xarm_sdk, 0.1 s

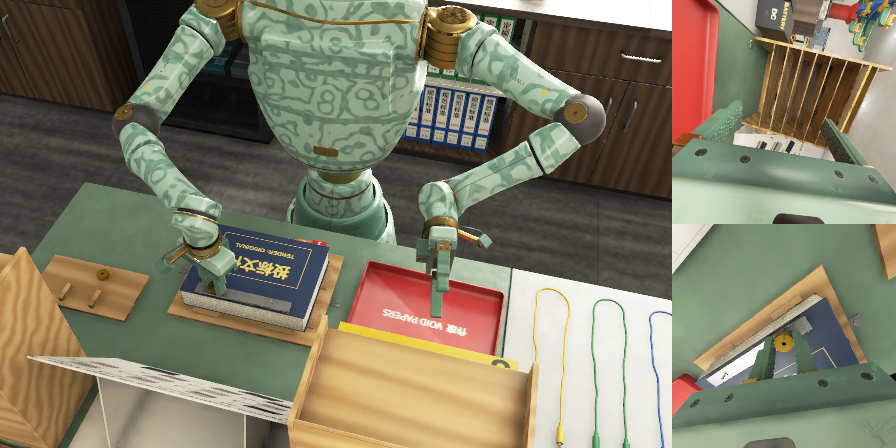R 545 -139 82, 0 0 -100, -41 -91 0, 25. L 545 303 171, 97 11 -21, 21 1 98, 110. Base. Camera 1249 269 1147, -65 -14 -75, -22 98 0
right.set_servo_cartesian([544.9, -139.1, 82.2, -179.8, 0.2, -24.5])
right.set_gripper_position(192)
left.set_servo_cartesian([544.7, 303.1, 170.5, 102.3, -1.0, 96.2])
left.set_gripper_position(850)
base.move(0.0, 0.0, 0.0)

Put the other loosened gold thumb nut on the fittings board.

right.set_servo_cartesian([544.7, -139.6, 81.6, -179.8, 0.3, 4.4])
right.set_gripper_position(0)
left.set_servo_cartesian([544.6, 303.1, 170.5, 102.3, -1.0, 96.2])
base.move(0.1, 0.1, 0.0)
